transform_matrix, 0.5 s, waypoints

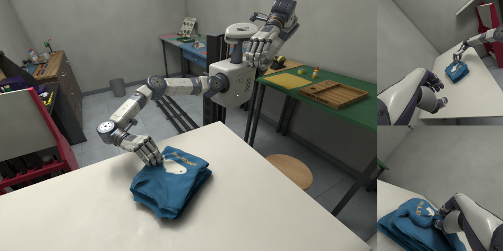R 333 -740 890, 65 29 -70, 64 28 71, 2, tips 15 35 126, 22 52 126, 4 51 127, -13 48 121, -28 49 109. L 370 -306 1143, 5 -25 -97, -13 96 -25, 22, tips 15 -28 124, 21 -66 125, 4 -65 125, -13 -67 121, -28 -68 109. Base. Camera 777 -917 1362, -66 48 -58, 61 79 -5
right matrix: -0.401 0.643 0.652 0.333 0.916 0.276 0.291 -0.740 0.007 0.714 -0.700 0.890; gripper: 0.002; thumb: 0.015 0.035 0.126; index: 0.022 0.052 0.126; middle: 0.004 0.051 0.127; ring: -0.013 0.048 0.121; little: -0.028 0.049 0.109
left matrix: -0.991 -0.128 0.048 0.370 -0.136 0.959 -0.248 -0.306 -0.014 -0.252 -0.968 1.143; gripper: 0.022; thumb: 0.015 -0.028 0.124; index: 0.021 -0.066 0.125; middle: 0.004 -0.065 0.125; ring: -0.013 -0.067 0.121; little: -0.028 -0.068 0.109
base: 0.000 0.000 0.000

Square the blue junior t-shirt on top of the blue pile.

right matrix: -0.378 0.650 0.659 0.323 0.926 0.260 0.274 -0.745 0.007 0.714 -0.700 0.891; gripper: 0.000; thumb: 0.016 0.054 0.120; index: 0.021 0.043 0.123; middle: 0.004 0.046 0.124; ring: -0.013 0.047 0.121
left matrix: -0.991 -0.128 0.048 0.370 -0.136 0.959 -0.248 -0.306 -0.015 -0.252 -0.968 1.143; gripper: 0.023; thumb: 0.015 -0.027 0.124; index: 0.021 -0.066 0.126; middle: 0.004 -0.066 0.125; little: -0.028 -0.067 0.109
